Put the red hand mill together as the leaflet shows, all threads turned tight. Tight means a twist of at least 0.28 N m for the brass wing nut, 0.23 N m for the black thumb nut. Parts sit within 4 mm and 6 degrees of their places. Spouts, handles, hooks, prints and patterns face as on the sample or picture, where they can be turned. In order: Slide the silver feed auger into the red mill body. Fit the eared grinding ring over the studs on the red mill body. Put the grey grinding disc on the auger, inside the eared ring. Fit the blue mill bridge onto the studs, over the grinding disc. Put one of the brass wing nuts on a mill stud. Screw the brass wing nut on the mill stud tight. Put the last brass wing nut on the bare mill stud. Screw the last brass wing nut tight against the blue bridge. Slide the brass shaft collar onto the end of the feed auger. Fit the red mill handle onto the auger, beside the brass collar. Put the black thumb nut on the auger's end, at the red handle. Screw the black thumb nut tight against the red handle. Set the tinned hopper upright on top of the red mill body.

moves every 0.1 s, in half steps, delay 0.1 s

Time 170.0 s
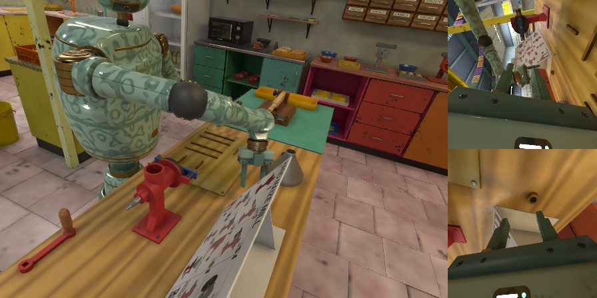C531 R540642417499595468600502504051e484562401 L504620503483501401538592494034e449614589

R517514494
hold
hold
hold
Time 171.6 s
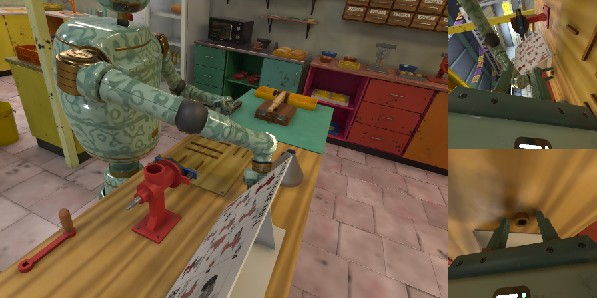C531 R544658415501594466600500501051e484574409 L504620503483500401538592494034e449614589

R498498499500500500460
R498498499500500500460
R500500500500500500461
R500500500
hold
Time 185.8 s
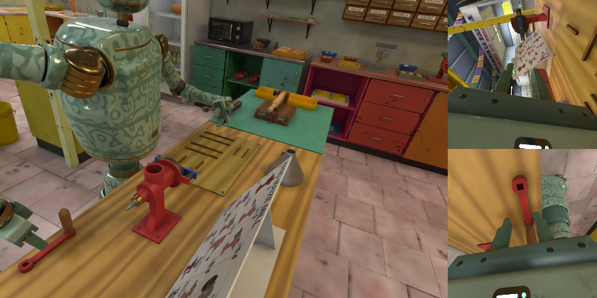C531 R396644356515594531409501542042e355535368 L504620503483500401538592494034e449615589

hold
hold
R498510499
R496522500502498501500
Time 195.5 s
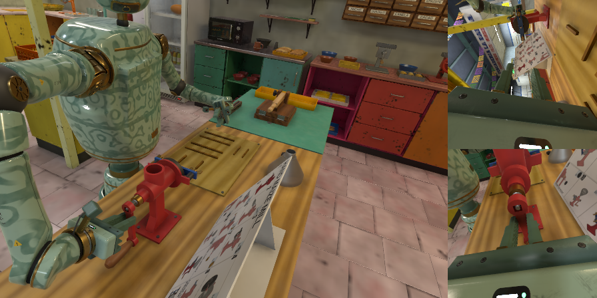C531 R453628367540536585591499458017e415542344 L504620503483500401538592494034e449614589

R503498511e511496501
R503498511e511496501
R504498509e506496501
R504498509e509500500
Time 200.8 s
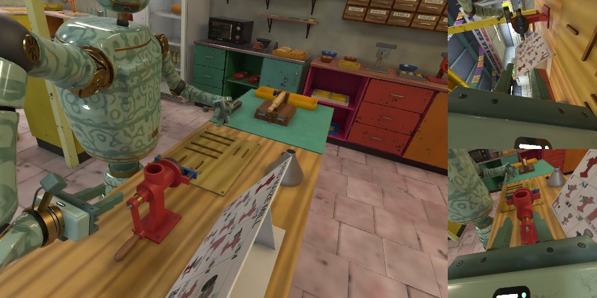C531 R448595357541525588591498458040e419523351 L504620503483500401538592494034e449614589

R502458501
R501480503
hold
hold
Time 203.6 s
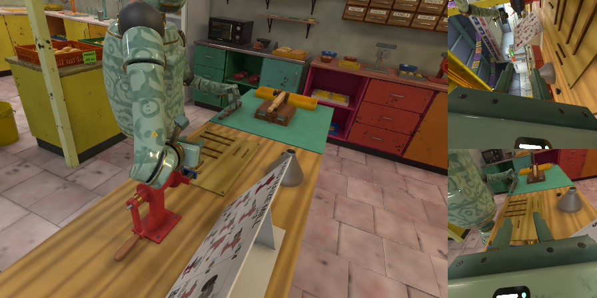C531 R488590406528524593596498472040e459520397 L522620558497500400539592499034e455614635

B504509504
B504509504
B504510505
B504510505
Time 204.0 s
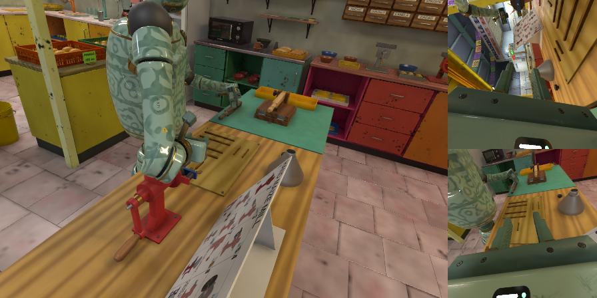C531 R491590411526524593596499473040e462520401 L524620563499501400539592500034e455614640

B504510505
B504510505
B504510504
B504509504
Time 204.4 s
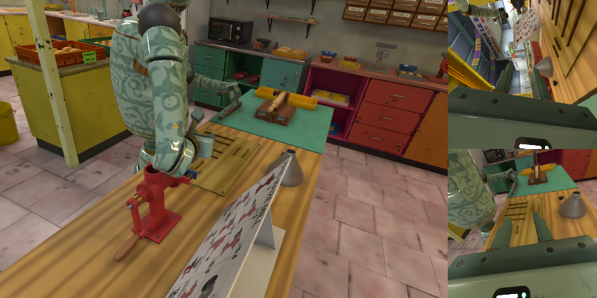C531 R495590416525524594597498474040e466520406 L525620569500500400539592501034e456614645

B503509504
B503509505
B503509504
B504509504
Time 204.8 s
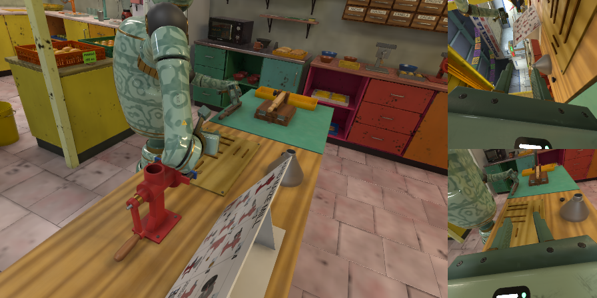C531 R498589421524524594597498476040e469520411 L526620574502500400539592501034e456614649

B503508504
B503507504
B503506503
B502506502
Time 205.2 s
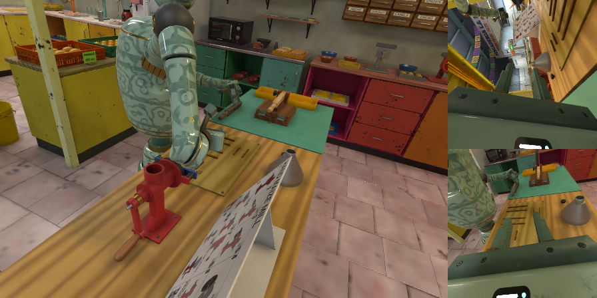C531 R501589425523524594597498477040e472520414 L527620578503500400539592501034e456614652

B502505502
B502504502
B502504502
B501503502
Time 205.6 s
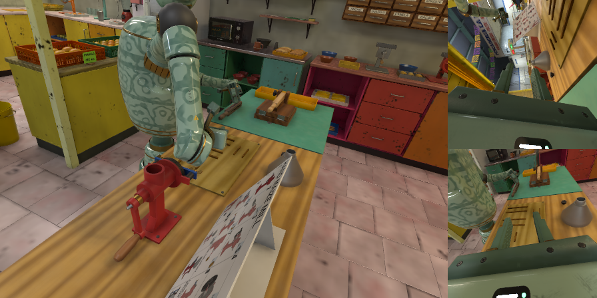C531 R502590427522524595597498477040e474520417 L527620581503501400539592502034e456614654

B501502501
hold
hold
hold
hold
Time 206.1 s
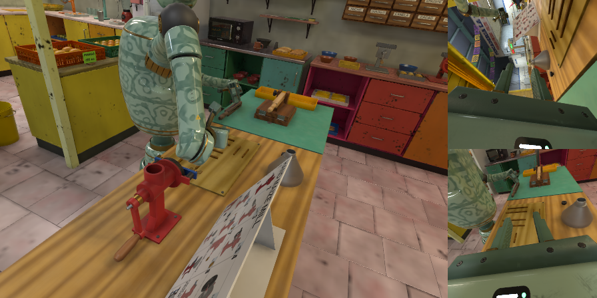C531 R503590428522524595597498478040e474520417 L528620582503500400539592502034e456614655

hold
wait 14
R503500505500500494516
R508504509499498489500
R514506518499498477500
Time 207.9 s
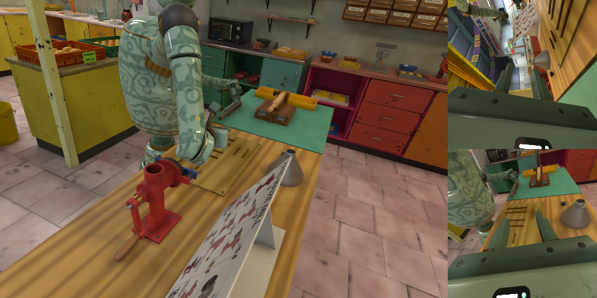C531 R503590429522523595597494478056e474520417 L528620582503500400539592502034e456614655

R520508523498498469500
R522510527498498466500
R523512528496498465500
R523512528495498463500
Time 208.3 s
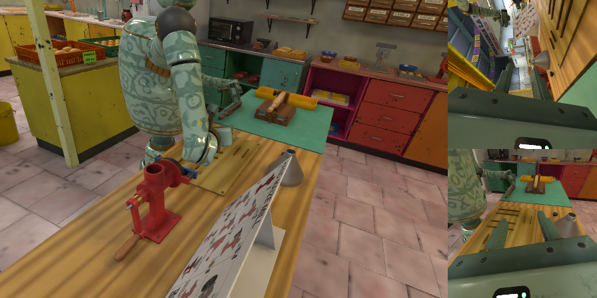C531 R507592434525519595594473480056e473521416 L528620582503500400539592502034e456614655

R523510528495498463500
R522512527495498463500
R522512530492498464500
R522512530491498465500
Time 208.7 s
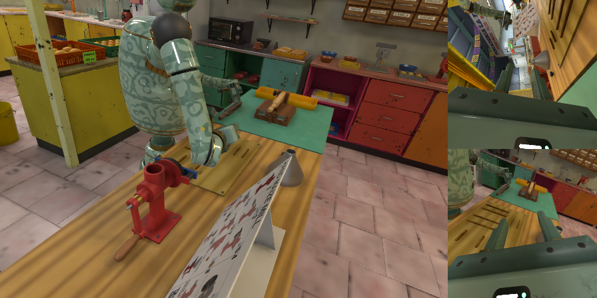C531 R513595441529515595581444484056e470525413 L528620582503501400539592502034e456614655

R522514530491498465500
R522514530491498465500
R522512530489498464500
R520514531489498464500
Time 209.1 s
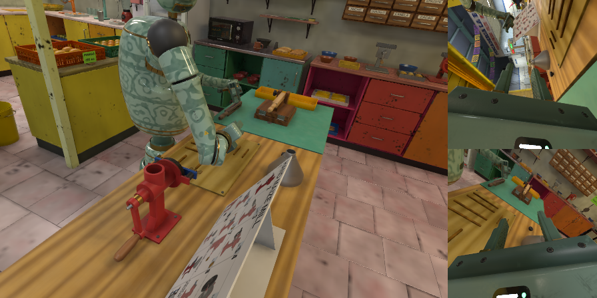C531 R518598448531514594563423491056e468529411 L528620582503501400539592502034e456614655

R520514531489500464500
R520514528488498465500
R520514528488498465500
R520514528487498467500
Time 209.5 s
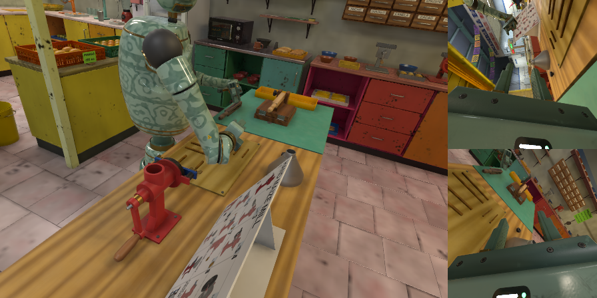C531 R523602454533513594540408499056e466535409 L528620582503500400539592502034e456614655

R522514530484498467500
R522514530482498469500
R519516530482496469500
R519516530482496469500
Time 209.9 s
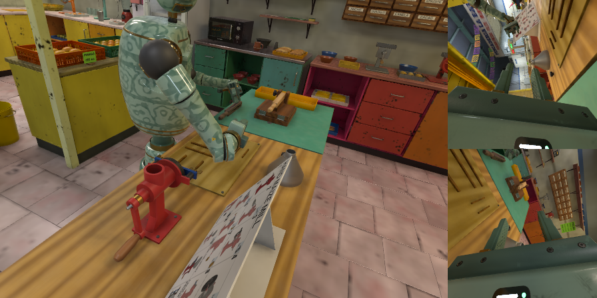C531 R528605461534516593515402511056e464540407 L528620582503500400539592502034e456614655

R520516528482496469500
R520514528481496467500
R520514528481494467500
R520516528482494469500
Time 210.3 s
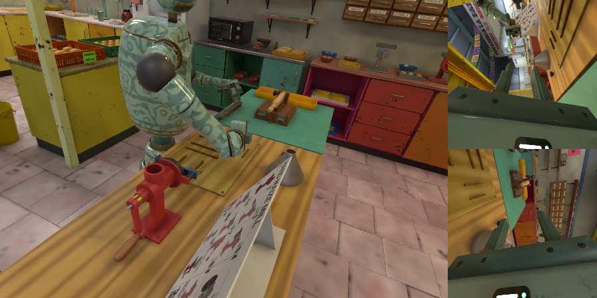C531 R532609468534520592490404525056e462548405 L528620582503500400539592502034e456614655

R519516530482494469500
R520514531481494470500
R520514528481494470500
R522514527480492472500
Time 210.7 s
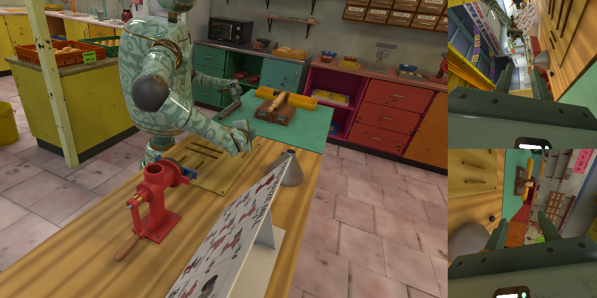C531 R537613474535524590466413536056e457564405 L528620582503500400539592502034e456614655

R522516527477490472500
R522516527477490472500
R522516527477490475500
R520516528476488473500
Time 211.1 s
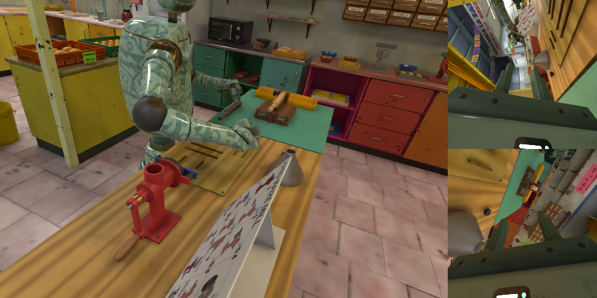C531 R542617480534533588446430547056e459576407 L528620582503501400539592502034e456614655

R519516527476488473500
R519516527477488475500
R519516527477486475500
R517516526477484475500
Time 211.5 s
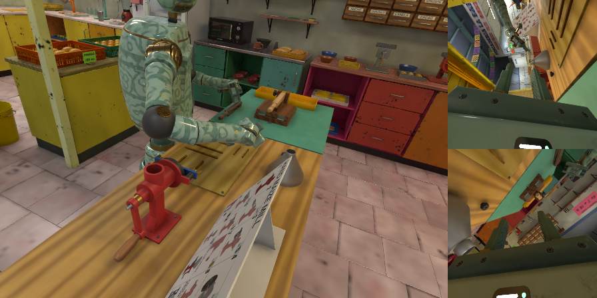C531 R546621486532541585429451551056e464582410 L528620582503501400539592502034e456614655

R519516524477484475500
R520516526477484475500
R520514526476484476500
R519514524476484479500
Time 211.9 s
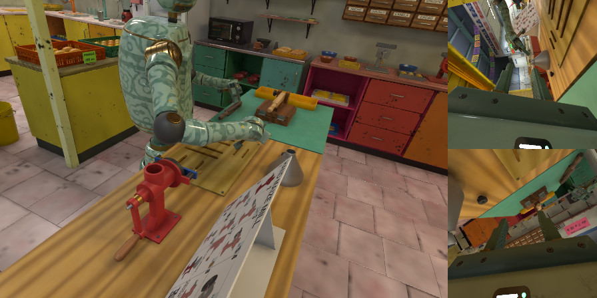C531 R551624492530550581416475547056e471587413 L528620582503501400539592502034e456614655

R520516523476482479500
R518516521476482479500
R518516521475480480500
R518514521475480483500
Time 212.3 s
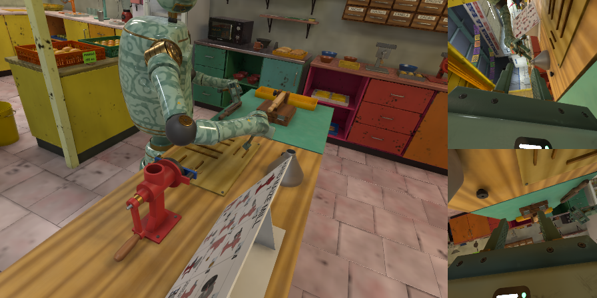C531 R555628497528560575407497537056e479589417 L528620582503500400539592502034e456614655

R520514520475480483500
R518516519476478482500
R518516519476476482500
R520514520475476483500
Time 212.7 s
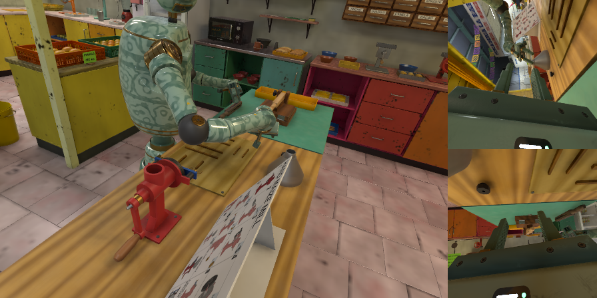C531 R559631500524569568403513522056e486590421 L528620582503500400539592502034e456614655

R520514520476476485500
R518516519475476486500
R518514519477476487500
R521512516477474487500
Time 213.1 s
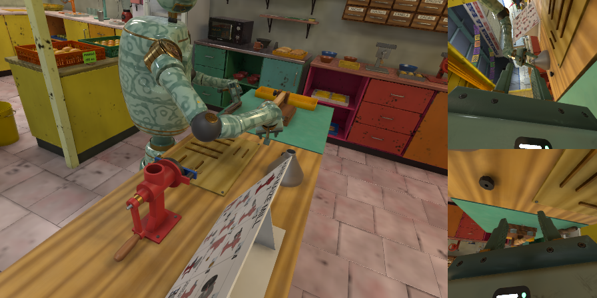C531 R564635505520579558404527497056e497589428 L528620582503500400539592502034e456614655

R522514514475474489500
R522514511475474489500
R523512510477474490500
R523512510477474493500
